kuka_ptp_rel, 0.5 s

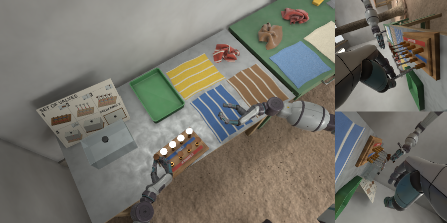R joints 91 69 -60 107 -14 31 2, 798 -222 174, 88 47 -1, -47 88 0, 41, tips 21 27 153, 30 88 155, 6 89 154. L joints 133 73 -102 114 -28 19 37, 780 220 172, 89 -32 -33, 33 94 -2, 3, tips 21 -45 153, 29 -68 154, 6 -69 154. Torso joints 290. Base. Camera 526 261 1268, 37 -20 -91, -58 -81 -6

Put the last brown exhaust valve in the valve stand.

R: GRIP(41.4)
L: PTP_REL {A1 -21.03, A2 0.77, A3 17.28, A4 6.13, A5 23.55, A6 -7.28, A7 -36.49}
L: GRIP(0.0)
